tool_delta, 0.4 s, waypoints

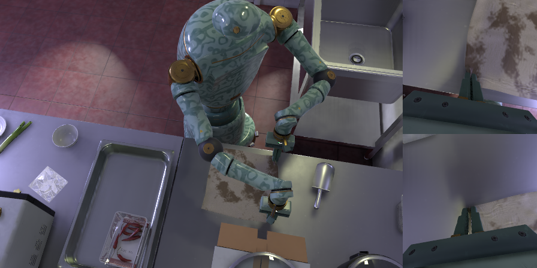R 227 1394 340, -6 96 -26, -98 -1 19, 8. L 269 1383 597, -8 92 -38, -98 -1 18, 2. Camera 1409, -3 89 46, 100 3 0

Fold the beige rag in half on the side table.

R499508505501499500492 L500500500500500500498
